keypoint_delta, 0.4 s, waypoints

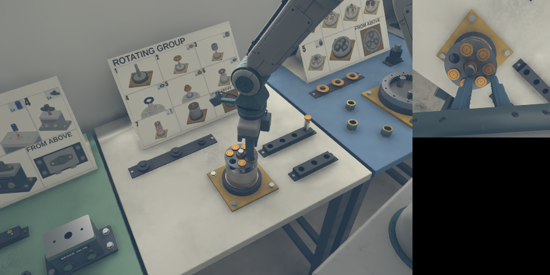R 60 616 589, 1 100 0, 27 0 96, 31. Camera 746, -7 69 72, 100 10 0

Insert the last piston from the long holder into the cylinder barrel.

R528467525503501501497500502
